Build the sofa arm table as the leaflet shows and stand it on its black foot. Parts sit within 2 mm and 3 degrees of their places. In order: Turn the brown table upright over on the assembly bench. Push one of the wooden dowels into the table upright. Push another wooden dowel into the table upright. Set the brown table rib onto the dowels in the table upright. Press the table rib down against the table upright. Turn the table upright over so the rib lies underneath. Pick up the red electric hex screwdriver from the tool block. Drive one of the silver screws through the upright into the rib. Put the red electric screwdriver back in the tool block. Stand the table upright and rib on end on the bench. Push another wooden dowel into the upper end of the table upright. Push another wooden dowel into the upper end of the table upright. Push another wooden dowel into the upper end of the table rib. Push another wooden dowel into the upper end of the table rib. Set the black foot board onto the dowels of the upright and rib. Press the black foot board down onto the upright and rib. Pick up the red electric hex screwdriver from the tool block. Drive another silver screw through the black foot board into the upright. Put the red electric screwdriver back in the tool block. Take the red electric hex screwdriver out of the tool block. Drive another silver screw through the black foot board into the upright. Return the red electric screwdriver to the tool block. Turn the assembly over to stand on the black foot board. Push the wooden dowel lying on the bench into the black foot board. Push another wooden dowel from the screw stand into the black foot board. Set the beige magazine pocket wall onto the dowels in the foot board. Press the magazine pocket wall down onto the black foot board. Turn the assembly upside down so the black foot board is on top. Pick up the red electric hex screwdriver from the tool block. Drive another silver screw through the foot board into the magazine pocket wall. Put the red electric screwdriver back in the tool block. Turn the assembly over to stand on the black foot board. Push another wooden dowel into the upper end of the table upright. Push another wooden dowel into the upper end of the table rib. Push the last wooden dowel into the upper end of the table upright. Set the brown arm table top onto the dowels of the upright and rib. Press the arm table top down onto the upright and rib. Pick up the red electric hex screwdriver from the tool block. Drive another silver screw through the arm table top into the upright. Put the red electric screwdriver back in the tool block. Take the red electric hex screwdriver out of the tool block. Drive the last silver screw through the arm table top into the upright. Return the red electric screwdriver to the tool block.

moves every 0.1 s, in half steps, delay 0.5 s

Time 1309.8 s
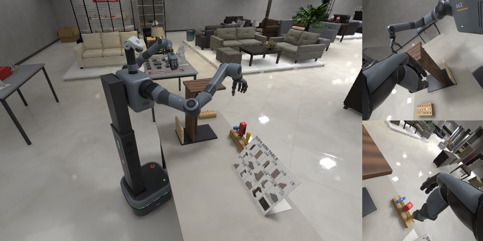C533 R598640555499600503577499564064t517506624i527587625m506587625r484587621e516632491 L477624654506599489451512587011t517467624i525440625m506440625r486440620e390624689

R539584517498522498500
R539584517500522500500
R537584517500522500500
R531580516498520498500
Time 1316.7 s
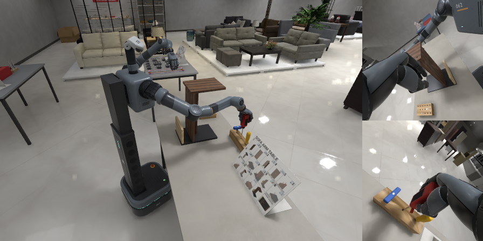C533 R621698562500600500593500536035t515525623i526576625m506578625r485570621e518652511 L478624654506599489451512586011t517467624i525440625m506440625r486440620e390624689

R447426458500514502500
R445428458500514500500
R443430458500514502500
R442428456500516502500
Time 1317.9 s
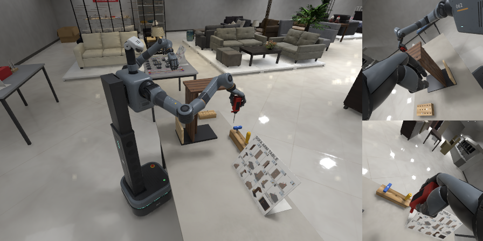C533 R591650539500600501599500512035t516525623i526576625m506578625r485570621e505633477 L478624654506599489451512586011t517467624i525440625m506440625r486440620e390625689

R466458473500510502500
hold
hold
hold
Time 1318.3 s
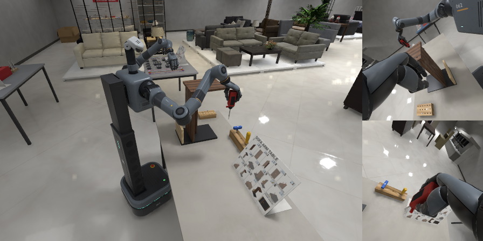C533 R579635530499600501600501502035t516525623i526576625m506578625r485570621e500633473 L478624654506599489451512586011t517467624i525440625m506440625r486440620e390625689

hold
hold
R496494500
hold
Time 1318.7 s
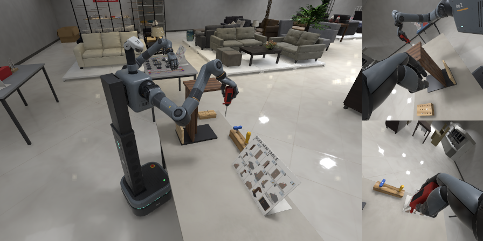C533 R573628525499600502600501496035t516525623i526576625m506578625r485570621e499634472 L477624654506599489451512587011t517467624i525440625m506440625r486440620e390625689

hold
hold
R498494500 L498496500
R498486500e498484498 L498488500e500488500
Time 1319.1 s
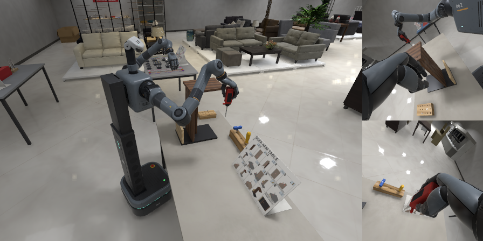C533 R573628525499600501600501496035t516525623i526576625m506578625r485570621e499634472 L478624654506599489451512587011t517467624i525440625m506440625r486440620e390625689

R498474500e498472498 L498476500e500476500
R498464500t509544479e498462498 L498466500e500464500
R498456498e500456500 L498458500e500458500
R498444500e502450502 L498448500e502452500
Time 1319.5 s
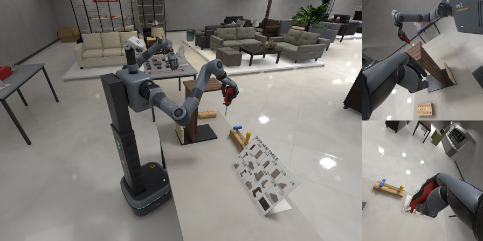C533 R573627525499600501600501496035t516525623i526576625m506578625r485570621e499634472 L478624654506599489451512587011t517467624i525440625m506440625r486440620e390624689

R498440500e504448502 L498444500e504450500
R498448500e502452502 L500450500e504454500
R498456500e500456500 L500458500e500458500
R498456500e500456500 L498458500e498458500
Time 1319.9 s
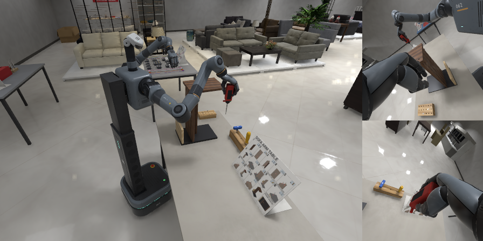C533 R573621525499600501600501496035t517525623i526576625m506577625r485570621e498628472 L478618654506599489451512587011t517467624i525440625m506440625r486440620e390620689

R498456500e500458500 L498458500e498458500
R498452500e502456502 L498456500e500456500
R500454500e502456502 L498456500e500458500
R500454500e500454500 L498456500e500456500
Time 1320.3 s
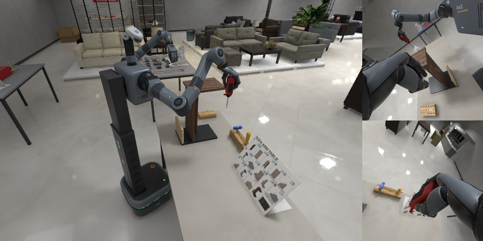C533 R573610525499600501600501496035t518525623i526576625m506577625r485570621e499618472 L478606654506599489451512587011t517467624i525440625m506440625r486440620e391609689

R498454500e500454500 L498458500e500456500
R498454500e500454500 L498456500e500456500
R498454500e500454500 L498454500e500456500
R498456500e500456500 L498458500e500456500
